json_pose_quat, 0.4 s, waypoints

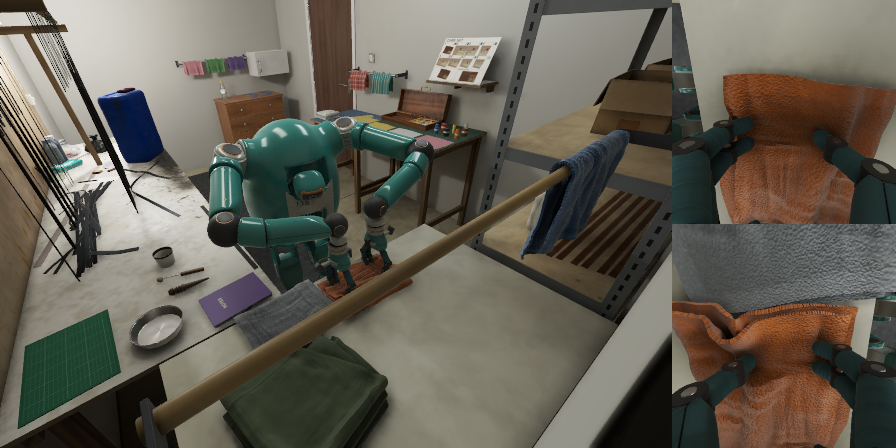R 429 -72 844, 5 0 -100, -100 -5 -5, 59, tips 0 -38 145, 12 38 146, -12 38 146. L 418 84 844, 4 1 -100, 100 4 4, 62, tips 0 40 145, 12 -40 146, -12 -40 146. Base. Camera 1040 -444 1554, -72 43 -54, 54 84 -5
{"right": {"position": [0.429, -0.072, 0.844], "rotation": [0.017, -0.723, 0.691, -0.020], "gripper": 0.059, "thumb": [0.000, -0.038, 0.145], "index": [0.012, 0.038, 0.146], "middle": [-0.012, 0.038, 0.146]}, "left": {"position": [0.418, 0.084, 0.844], "rotation": [0.011, 0.691, 0.722, 0.021], "gripper": 0.062, "thumb": [0.000, 0.040, 0.145], "index": [0.012, -0.040, 0.146], "middle": [-0.012, -0.040, 0.146]}, "base": [0.000, 0.000, 0.000]}

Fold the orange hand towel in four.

{"right": {"position": [0.435, -0.072, 0.843], "rotation": [0.017, -0.723, 0.691, -0.021], "gripper": 0.025, "thumb": [0.000, -0.020, 0.142], "index": [0.012, 0.023, 0.145], "middle": [-0.012, 0.024, 0.144]}, "left": {"position": [0.426, 0.085, 0.843], "rotation": [0.012, 0.692, 0.722, 0.022], "gripper": 0.080, "thumb": [0.000, 0.050, 0.145], "index": [0.012, -0.047, 0.146], "middle": [-0.012, -0.048, 0.146]}}
